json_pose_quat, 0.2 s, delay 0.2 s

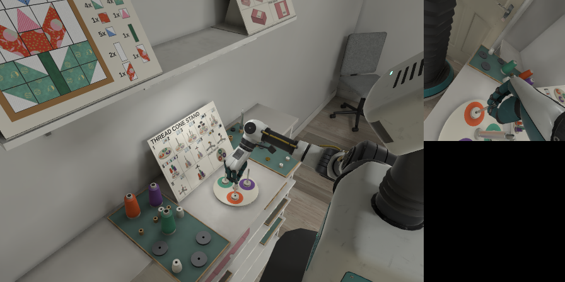R 403 -414 123, 1 0 -100, 33 94 1, 0, tips 16 38 124, 24 52 125, 7 52 125, -10 41 61, -22 40 55. Base. Camera 94 345 941, 39 -69 -61, -87 -49 1
{"arm": {"position": [0.403, -0.414, 0.123], "rotation": [0.005, 0.167, 0.986, 0.002], "gripper": 0.000, "thumb": [0.016, 0.038, 0.124], "index": [0.024, 0.052, 0.125], "middle": [0.007, 0.052, 0.125], "ring": [-0.010, 0.041, 0.061], "little": [-0.022, 0.040, 0.055]}, "base": [0.000, 0.000, 0.000]}

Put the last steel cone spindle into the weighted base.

{"arm": {"position": [0.401, -0.415, 0.118], "rotation": [0.002, 0.163, 0.987, -0.002], "thumb": [0.015, 0.041, 0.123], "middle": [0.006, 0.049, 0.124], "little": [-0.021, 0.040, 0.056]}}
